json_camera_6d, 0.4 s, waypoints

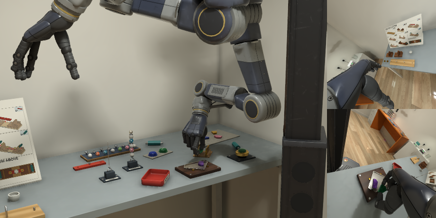R 128 161 1607, 3 97 24, -42 23 -88, 12, tips 17 28 106, 18 65 108, 6 45 64, -10 42 57, -22 41 52. L -245 -76 961, 3 97 23, 96 4 -27, 96, tips 15 12 123, 21 -106 124, 4 -106 125, -13 -107 122, -28 -104 102. Base. Camera 586, -3 -97 -24
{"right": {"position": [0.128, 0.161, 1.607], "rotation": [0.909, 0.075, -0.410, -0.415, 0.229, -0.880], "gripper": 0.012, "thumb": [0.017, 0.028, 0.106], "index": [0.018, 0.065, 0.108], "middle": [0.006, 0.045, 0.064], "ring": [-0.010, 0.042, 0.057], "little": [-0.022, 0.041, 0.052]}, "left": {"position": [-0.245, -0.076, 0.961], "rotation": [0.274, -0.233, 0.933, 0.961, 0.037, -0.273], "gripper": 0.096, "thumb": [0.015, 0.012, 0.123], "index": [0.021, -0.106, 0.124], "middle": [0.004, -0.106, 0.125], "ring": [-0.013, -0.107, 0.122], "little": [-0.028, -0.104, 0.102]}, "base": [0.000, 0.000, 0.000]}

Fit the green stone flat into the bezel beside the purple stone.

{"right": {"position": [0.126, 0.178, 1.597], "rotation": [0.956, 0.044, -0.289, -0.291, 0.236, -0.927], "gripper": 0.000, "thumb": [0.017, 0.031, 0.105], "index": [0.018, 0.060, 0.106], "middle": [0.006, 0.045, 0.064], "ring": [-0.010, 0.041, 0.058], "little": [-0.022, 0.041, 0.052]}, "left": {"position": [-0.245, -0.076, 0.961], "rotation": [0.274, -0.234, 0.933, 0.961, 0.037, -0.273], "gripper": 0.096, "thumb": [0.015, 0.012, 0.123], "index": [0.021, -0.106, 0.124], "middle": [0.004, -0.106, 0.125], "ring": [-0.013, -0.107, 0.122], "little": [-0.028, -0.104, 0.102]}, "base": [0.000, 0.000, 0.000]}
